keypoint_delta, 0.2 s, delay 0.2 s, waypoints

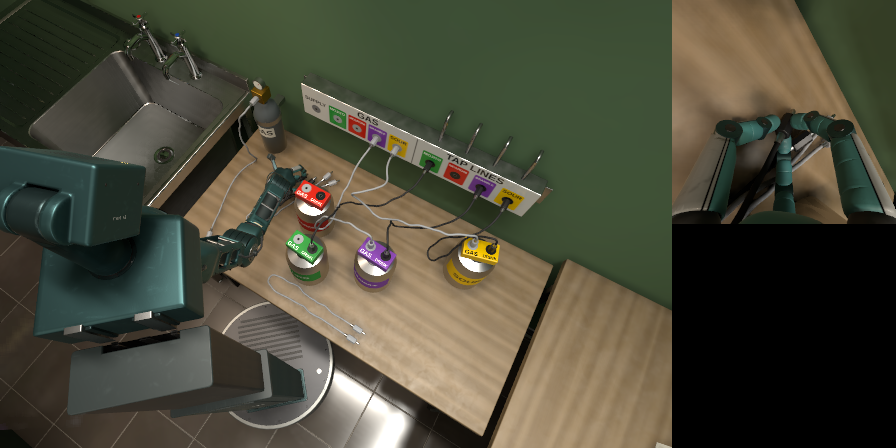R -161 1275 754, 48 72 51, 88 -35 -33, 15, tips 0 -14 151, 15 9 151, -14 8 152. Base. Camera 1293, -2 91 41, 100 2 0

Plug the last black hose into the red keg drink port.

R501500499512495495487505504t500526483i469482475m533481473 B500500500
